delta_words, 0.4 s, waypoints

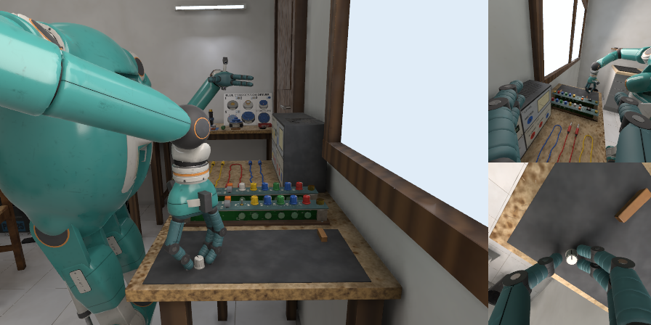R -89 294 468, 1 100 -1, 74 0 68, 20, tips 0 -19 145, 12 18 146, -12 18 146. L -48 -25 1102, 28 7 -96, -96 -4 -28, 126, tips 0 75 145, 12 -74 147, -12 -74 147. Base. Camera 314, 0 25 97, 100 2 0

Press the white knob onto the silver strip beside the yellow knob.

R right 0 close 9t500504500i500496500m500496500 L right 0
